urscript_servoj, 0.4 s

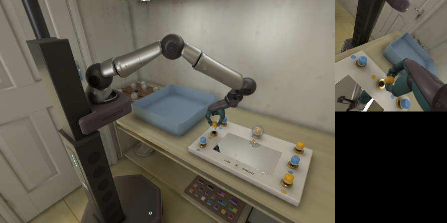R joints 52 71 -6 48 19 97 -163, 392 -412 100, 0 1 -100, -23 97 1, 18, tips 15 30 124, 24 61 125, 6 63 125, -10 43 56, -22 42 51. Torso joints 707. Base. Camera -306 -753 606, 63 60 -49, 66 -75 -5
servoj([0.9077, 1.2413, -0.1067, 0.8345, 0.3252, 1.6887, -2.8438])
rq_move(208)
set_thumb([0.015, 0.030, 0.124])
set_index([0.024, 0.061, 0.125])
set_middle([0.006, 0.063, 0.125])
set_ring([-0.010, 0.043, 0.056])
set_little([-0.022, 0.042, 0.051])
set_torso([0.707])
set_base([0.000, 0.000, 0.0000])

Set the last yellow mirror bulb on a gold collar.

servoj([0.9076, 1.2591, -0.1068, 0.8223, 0.3189, 1.6776, -2.8507])
rq_move(248)
set_thumb([0.016, 0.052, 0.117])
set_index([0.022, 0.052, 0.122])
set_middle([0.006, 0.052, 0.121])
set_ring([-0.010, 0.042, 0.056])
set_little([-0.021, 0.041, 0.051])
